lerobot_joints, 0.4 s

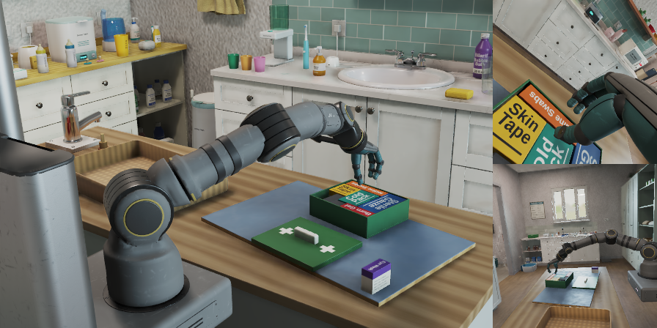R joints 33 67 54 59 -79 38 42, 706 -83 97, 11 -3 -99, 97 -21 12, 31, tips 13 17 105, 18 60 105, 3 60 106. Torso joints 577. Base. Camera -587 -741 657, 74 58 -34, 61 -79 -3
{"j1.pos": 33.1, "j2.pos": 66.7, "j3.pos": 54.4, "j4.pos": 58.8, "j5.pos": -78.8, "j6.pos": 38.3, "j7.pos": 41.6, "grip.pos": 38, "thumb_x.pos": 12.8, "thumb_y.pos": 16.8, "thumb_z.pos": 105.0, "index_x.pos": 17.8, "index_y.pos": 59.9, "index_z.pos": 105.5, "middle_x.pos": 3.1, "middle_y.pos": 60.1, "middle_z.pos": 105.7, "t1.pos": 577.4, "forward.pos": 0.0, "left.pos": 0.0, "turn_left.pos": 0.0}

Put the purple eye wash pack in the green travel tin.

{"j1.pos": 56.2, "j2.pos": 53.9, "j3.pos": 59.4, "j4.pos": 86.8, "j5.pos": -76.5, "j6.pos": 30.9, "j7.pos": 43.7, "grip.pos": 82, "thumb_x.pos": 12.8, "thumb_y.pos": -0.2, "thumb_z.pos": 104.1, "index_x.pos": 17.9, "index_y.pos": 79.0, "index_z.pos": 105.5, "middle_x.pos": 3.1, "middle_y.pos": 78.5, "middle_z.pos": 105.8, "t1.pos": 576.6, "forward.pos": 0.0, "left.pos": 0.0, "turn_left.pos": 0.0}
